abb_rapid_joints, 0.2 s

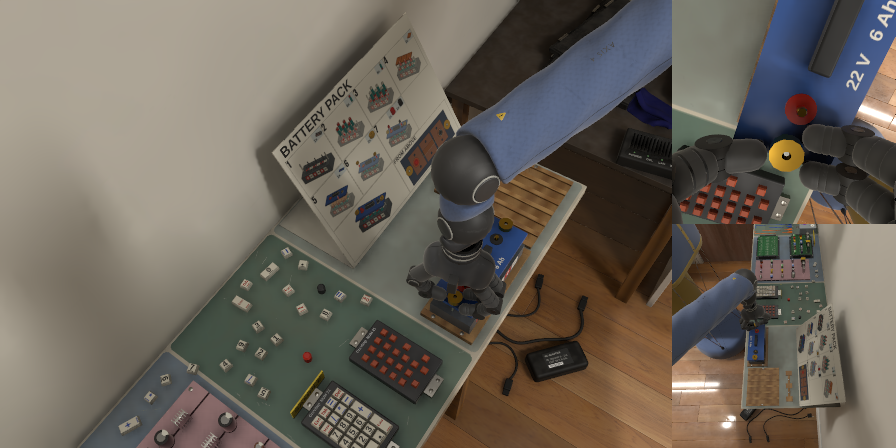R joints 100 43 -118 127 -69 -7 -41, 574 -210 85, 0 0 -100, -85 -53 0, 25, tips 0 -24 158, 15 23 160, -15 23 160. Torso joints 759. Base. Camera 263 183 1092, 47 -28 -83, -62 -78 -9
MoveAbsJ [100.0,43.3,-117.7,127.4,-69.1,-6.9,-40.8], vmax, fine, tool0;
g_MoveTo 24.7;
Set_thumb [0.0,-24.3,158.5];
Set_index [15.2,22.7,159.9];
Set_middle [-15.2,23.0,159.6];
Set_torso [758.7];
Set_base [0.0,0.0,0.0];

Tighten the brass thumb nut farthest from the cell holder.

MoveAbsJ [100.1,43.4,-117.7,127.6,-69.2,-6.9,-40.6], vmax, fine, tool0;
g_MoveTo 16.0;
Set_thumb [0.0,-19.3,158.5];
Set_index [15.2,17.7,159.9];
Set_middle [-15.2,19.0,159.6];
Set_base [0.0,0.1,0.0];
